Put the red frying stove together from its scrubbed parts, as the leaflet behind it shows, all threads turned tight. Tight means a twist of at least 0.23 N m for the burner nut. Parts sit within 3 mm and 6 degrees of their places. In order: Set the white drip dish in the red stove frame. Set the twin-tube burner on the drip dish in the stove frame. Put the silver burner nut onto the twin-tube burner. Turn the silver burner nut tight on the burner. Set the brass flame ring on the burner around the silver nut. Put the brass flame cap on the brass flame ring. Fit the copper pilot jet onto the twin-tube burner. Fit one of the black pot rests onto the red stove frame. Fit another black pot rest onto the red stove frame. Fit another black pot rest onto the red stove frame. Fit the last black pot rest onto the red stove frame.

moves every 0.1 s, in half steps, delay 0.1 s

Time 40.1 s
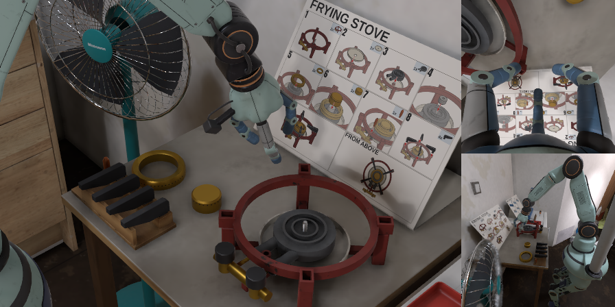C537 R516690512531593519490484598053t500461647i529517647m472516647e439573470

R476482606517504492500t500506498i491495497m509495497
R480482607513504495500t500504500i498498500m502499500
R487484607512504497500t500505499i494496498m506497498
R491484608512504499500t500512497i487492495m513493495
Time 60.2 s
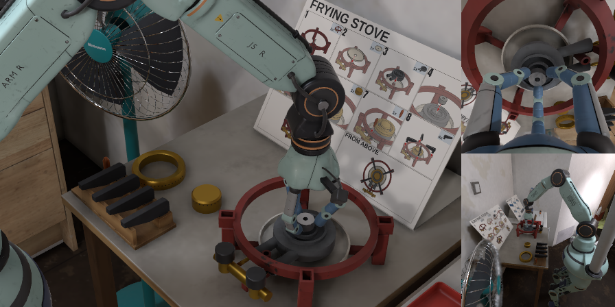C537 R529704472500600499400500509030t500477646i521512646m480512646e460587464

Rt500499500i497498500m504498500
Ri497498500m500499500
Ri496498501m499500500
Rt500501500i499500500m502499499
Rt500507498i492496496m510494496
Rt500511496i488494493m515492493
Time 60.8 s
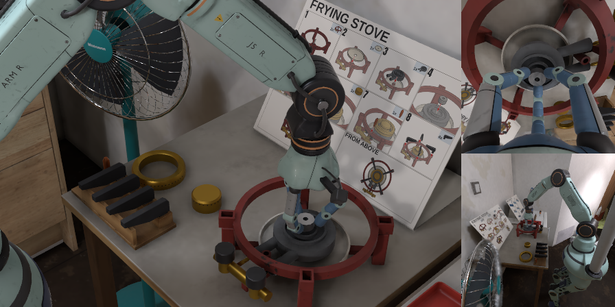C537 R529704472500600499400500509027t500477646i517510647m482510647e460587463

R500500500500508500500t500508496i490494494m512493494
R502500500500546500500t500509496i488493494m514492493
R502500500500586500500t500511495i486492492m516490491
R500500500500608500500
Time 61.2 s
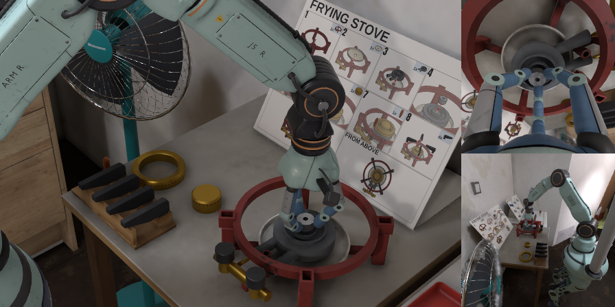C537 R529704472499600499405500532024t500479646i517509646m484510646e461587464

R500500498500612500500t500513495i483491491m518489490
R500498498500612500500t500515493i481490489m520488488
R500498498498612500500t500516493i480489488m521486487
R500500498498612500500
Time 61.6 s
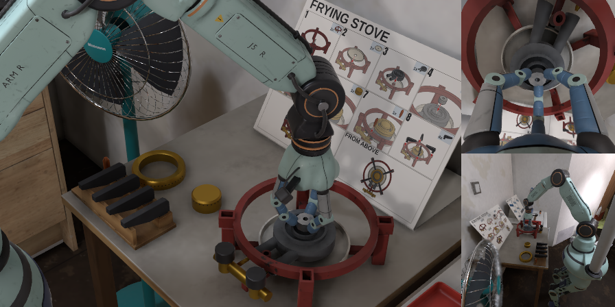C537 R529704472500600499460501591023t500479646i516509646m484510646e460587463

R500500498500610500500
R498498498500612500500
R498498498500612500500
R498500498500610500500
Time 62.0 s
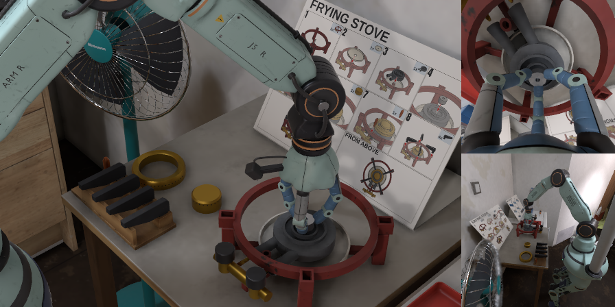C537 R529704472500600499541501591023t500480646i516510646m484510646e461587463

R498500498500612500500
R498498498500612500500
R498498498500610502500
R496500501500612502500
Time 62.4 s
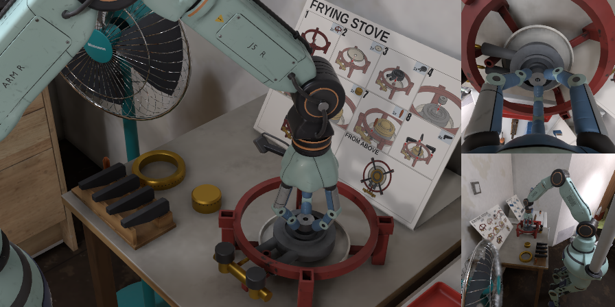C537 R529704472500600499595500532023t500480646i516510646m484510646e460587463

R496500501500612500500
R496498501500612500500
R496498501500612500500
R498500500500612500500
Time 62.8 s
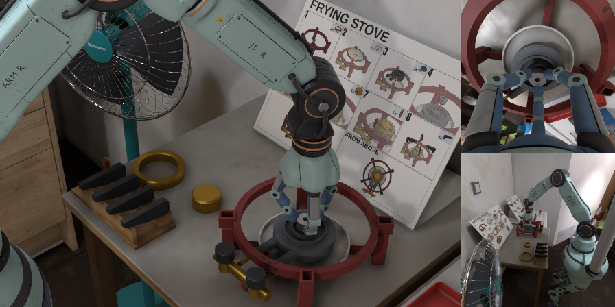C537 R529704472500600499587499451023t500480645i516510646m484510646e461587463

R498500500500612500500
R498498502500610500500
R498500502500610500500
R498500502500612500500
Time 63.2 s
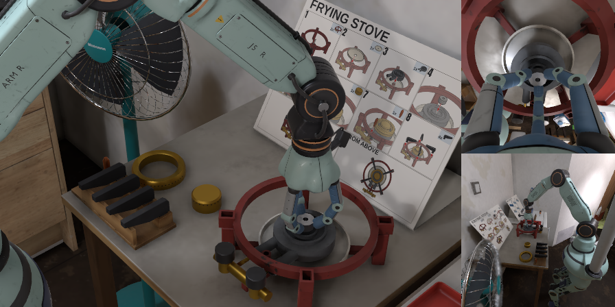C537 R529704472500600499522499403023t500480646i516510646m484510646e461587463

R498498502500612500500
R498498502500610500500
R498500502500612500500
R500500502500612500500
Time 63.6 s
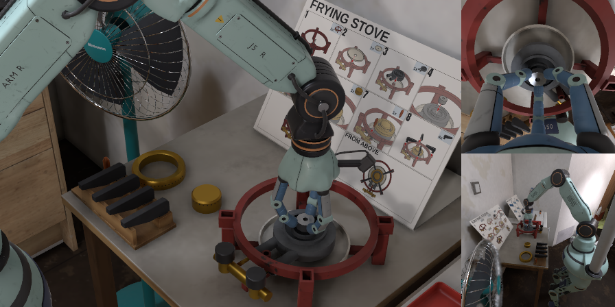C537 R529704472500600499443499418023t500480646i516509646m484510646e461587463

R500498502500604500500
R500498502500564500500
R500500500500524500500
hold
